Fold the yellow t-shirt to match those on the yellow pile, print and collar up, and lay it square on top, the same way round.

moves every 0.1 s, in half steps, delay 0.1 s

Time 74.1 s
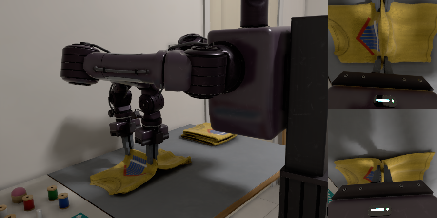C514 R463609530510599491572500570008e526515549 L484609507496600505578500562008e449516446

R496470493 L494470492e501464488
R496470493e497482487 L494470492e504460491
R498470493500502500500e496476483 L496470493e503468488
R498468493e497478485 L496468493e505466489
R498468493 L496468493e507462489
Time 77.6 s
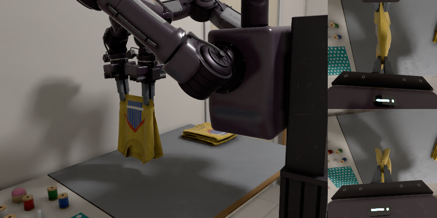C514 R463557526508599492572500569008e535478537 L485556503496600506579500561008e465472429

hold
hold
hold
R506498501 L506498501
hold
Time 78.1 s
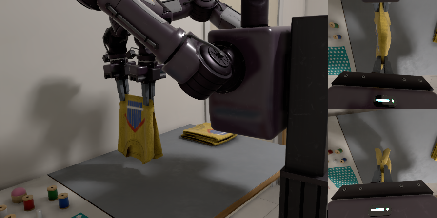C514 R463557526508599492572500569008e535478537 L485556503496600505579500561008e465472429

hold
hold
hold
hold
hold
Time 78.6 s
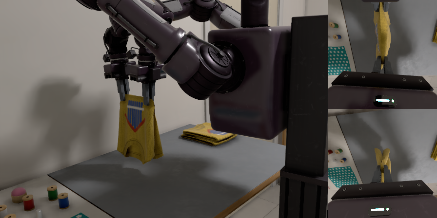C514 R463557526508599492572500569008e536478537 L485556503496600506579500561008e465472430

hold
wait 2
B500499498
B499498496
R506498501 B499498494
B499497492
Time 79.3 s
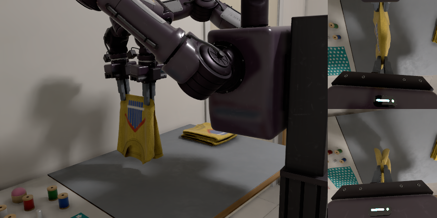C514 R463557527508599492573500569008e536478537 L485556504496600506579500561008e465472430

B499496491
B498496490
B498495488
B498494486
B498494485
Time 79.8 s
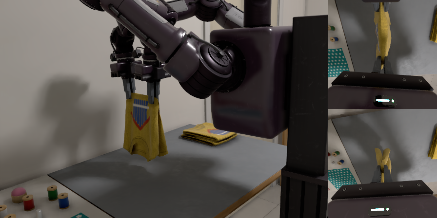C514 R468557532507599492575500566008e542478540 L489556508496600506582500558008e466472436

B498494483
B497493482
B497492481
B497492480
B497492479
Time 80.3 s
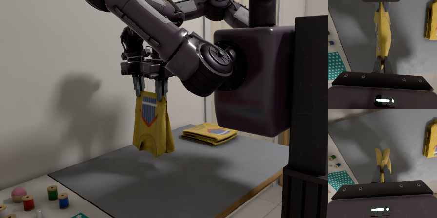C514 R477557541507599491579500561008e551478544 L496556516497600506585500552008e469472445

B497491478
B497491478
B497491478
B496490477
B496490476
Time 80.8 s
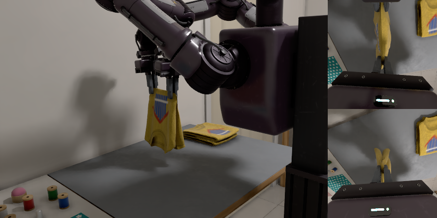C514 R489557551506599491584500554008e562478548 L506556525497600506589500545008e472472456

B497491476
B497491477
B496491477
B496491477
B497491477
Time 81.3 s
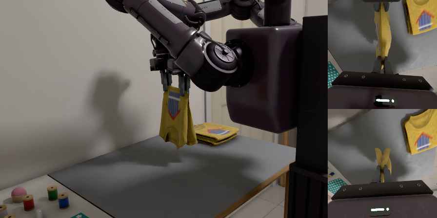C514 R503557561505599490589500546008e575478551 L517556533498600506593500537008e477472468

B497491478
B497491479
B497491479
L502500499 B497492480
B497493482
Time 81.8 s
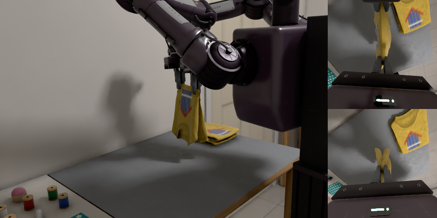C514 R516557569504599490592500538008e588478553 L528556540498600507596500528008e483472478

B497493483
B498493484
B498494485
B498495487
B498496489
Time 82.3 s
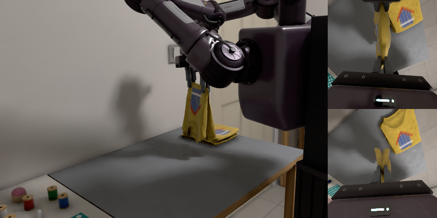C514 R527557574503599490595500532008e598478553 L537556545499600507598500522008e488472486

B499496490
B499497492
B499497494
B499498495
B500499497
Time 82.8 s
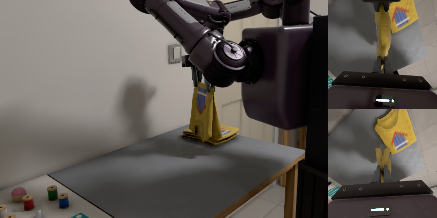C514 R533557577503599489596500529008e603478553 L542557547499600507598500519008e491472490

hold
hold
hold
hold
hold
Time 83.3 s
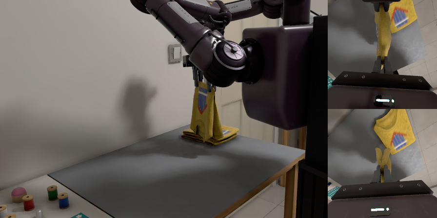C514 R534557578503599489596500528008e603478553 L543557547499600507598500518008e491472491

hold
hold
hold
hold
hold
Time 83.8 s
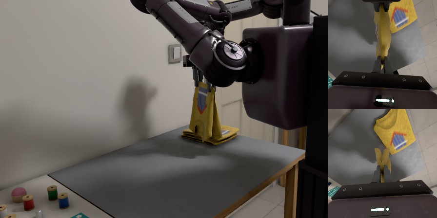C514 R534557577503599489596500528008e603478553 L543557547499600507598500518008e491472491

hold
R505498505500504502500 L501496504500504502500
R507498512500508502500 L502496511500508502500
R510496519500510502500 L501496515500510502500
R512496519499510504500 L500496516499510504500
